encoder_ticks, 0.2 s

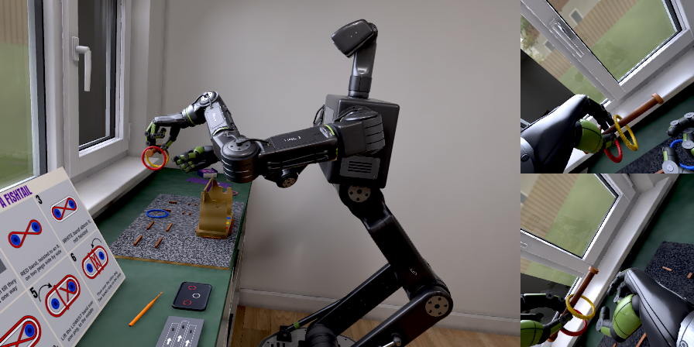R joints 28 21 -39 114 -4 -60 141, 572 -42 213, 64 76 -14, 68 -64 -36, 11, tips 18 28 107, 18 66 108, 6 43 74, -10 40 66, -21 39 59. L joints 72 18 -64 95 22 -84 58, 616 27 262, 35 1 -94, -94 6 -35, 9, tips 15 -34 125, 23 -58 125, 6 -58 125, -10 -43 56, -22 -42 51. Torso joints 377. Base. Camera 285 1239 515, 1 -97 -24, -99 -3 10
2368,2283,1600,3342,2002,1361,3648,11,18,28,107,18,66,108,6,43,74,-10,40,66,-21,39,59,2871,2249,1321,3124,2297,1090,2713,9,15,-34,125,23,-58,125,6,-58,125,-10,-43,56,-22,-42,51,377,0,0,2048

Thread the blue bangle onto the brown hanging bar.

2417,2358,1571,3325,2120,1403,3545,11,18,28,106,18,65,108,6,44,74,-10,40,65,-21,39,60,2871,2250,1321,3124,2297,1090,2713,0,15,-45,121,22,-54,123,6,-52,122,-10,-43,55,-21,-41,52,377,0,0,2048
